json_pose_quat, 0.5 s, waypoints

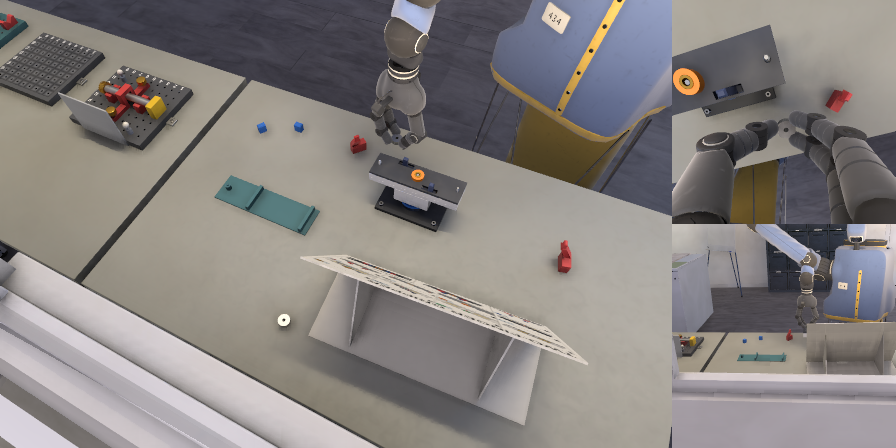R 564 -117 948, 1 0 -100, 7 -100 0, 13, tips 0 -19 176, 15 15 178, -15 18 177. Base. Camera 1088 376 1746, -29 -44 -85, -77 64 -6
{"arm": {"position": [0.564, -0.117, 0.948], "rotation": [0.001, -0.999, -0.036, -0.004], "gripper": 0.013, "thumb": [0.000, -0.019, 0.176], "index": [0.015, 0.015, 0.178], "middle": [-0.015, 0.018, 0.177]}, "base": [0.000, 0.000, 0.000]}

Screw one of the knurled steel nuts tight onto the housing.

{"arm": {"position": [0.619, -0.103, 0.992], "rotation": [-0.005, -0.932, -0.363, -0.003], "gripper": 0.000, "thumb": [0.000, -0.009, 0.173], "index": [0.015, 0.008, 0.175], "middle": [-0.015, 0.010, 0.175]}}
